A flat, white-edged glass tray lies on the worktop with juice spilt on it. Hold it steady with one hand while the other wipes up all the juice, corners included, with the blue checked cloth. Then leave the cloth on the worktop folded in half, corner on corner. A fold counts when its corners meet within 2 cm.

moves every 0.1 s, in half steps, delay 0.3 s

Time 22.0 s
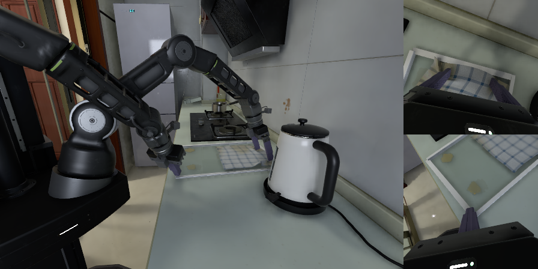C518 R476586405518585550594500466000e415477324 L570587446534594507520500402110e481482407

L494494497
L486484498
L462478498
R498512500 L432478497500502500500
L407484498500504500500
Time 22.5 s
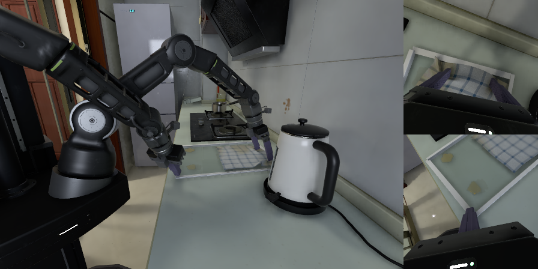C518 R476586405518585550594500466000e415477324 L569586446534594507519500402110e480482407

L391490495500504502500
L385494496500504502500
R498514500 L389496497
L409504498498504500500
L436514498
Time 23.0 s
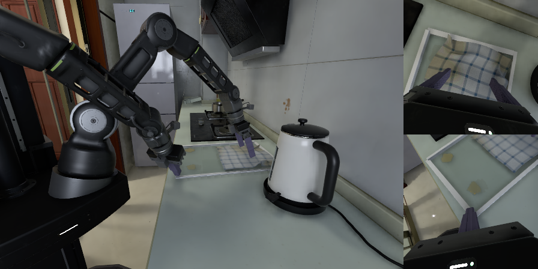C518 R476586405518585550594500466000e415477324 L547582445534594506517500401110e467469406

L466522499500502502500
L484524498
L478518497500498502500
L462508496
L444502495
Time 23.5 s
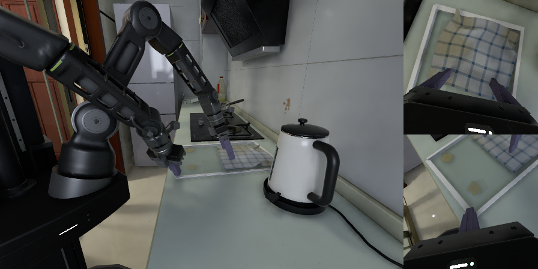C518 R476586405518585550594500466000e415477324 L528585445534594505514500401110e456462405

L432502493500498500500
L428502495
L427502499500498502500
L427502503500496502500
L428502507
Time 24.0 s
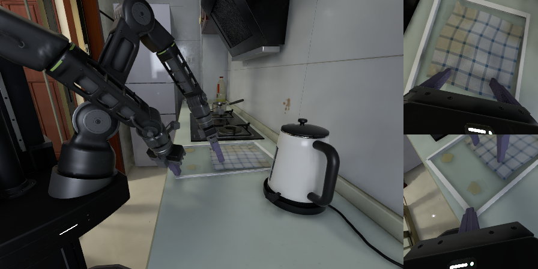C518 R476586405518585550594500466000e415477324 L515587443535594506516500401110e451459404

L427502511500496500500
L427502511
L428502509500496502500
L432502508
L445502500
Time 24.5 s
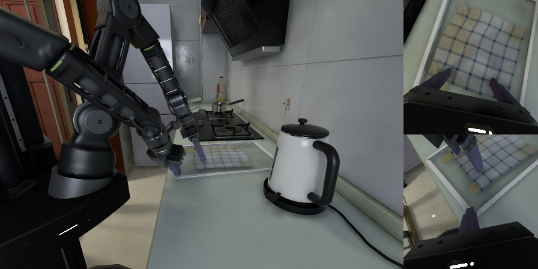C518 R476586405518585550594500466000e415477324 L496587445534594507519500402110e442456400

L463502488
R498512500500500502500 L484502473
L502502462500504502500
R498514500 L511502455500506500500
L513502457500504500500
